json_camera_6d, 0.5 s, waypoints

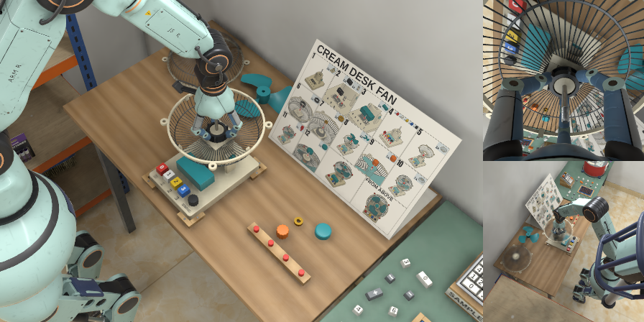R -60 -75 1307, 1 58 81, 79 -51 35, 42, tips 0 -27 145, 27 14 146, -24 16 146. Base. Camera 1168, 0 -58 -81
{"arm": {"position": [-0.060, -0.075, 1.307], "rotation": [-0.616, -0.639, 0.460, 0.788, -0.505, 0.353], "gripper": 0.042, "thumb": [0.000, -0.027, 0.145], "index": [0.027, 0.014, 0.146], "middle": [-0.024, 0.016, 0.146]}, "base": [0.000, 0.000, 0.000]}

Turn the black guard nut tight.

{"arm": {"position": [-0.062, -0.077, 1.308], "rotation": [0.458, -0.727, 0.511, 0.889, 0.372, -0.268], "gripper": 0.027, "thumb": [0.000, -0.009, 0.138], "index": [0.001, 0.001, 0.133], "middle": [-0.001, 0.000, 0.133]}, "base": [0.000, 0.000, 0.000]}
